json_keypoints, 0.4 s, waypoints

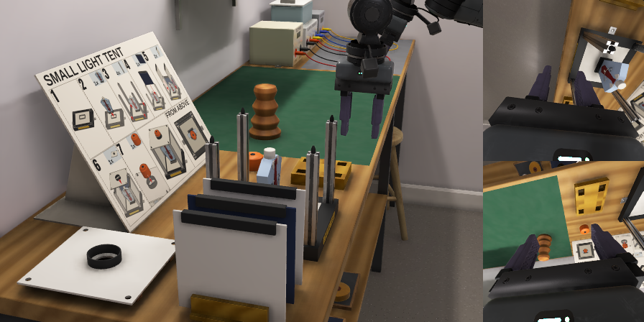R 365 -231 267, 37 1 -93, 0 100 1, 94. L 345 206 242, 2 0 -100, 100 0 2, 43. Base. Camera 224 1307 606, 28 -89 -36, -96 -30 -1
{"right": {"points": [320.7, -232.9, 378.5, 365.6, -288.3, 266.4, 365.4, -174.3, 267.9]}, "left": {"points": [342.6, 205.8, 362.0, 376.3, 206.4, 242.6, 312.8, 206.3, 241.6]}, "base": [0.0, 0.0, 0.000]}

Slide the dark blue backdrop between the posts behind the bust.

{"right": {"points": [321.5, -233.9, 379.1, 366.5, -289.5, 267.1, 366.3, -175.5, 268.5]}, "left": {"points": [344.8, 204.7, 362.0, 377.0, 204.4, 242.2, 313.5, 204.8, 241.9]}, "base": [-8.7, 16.9, 0.000]}
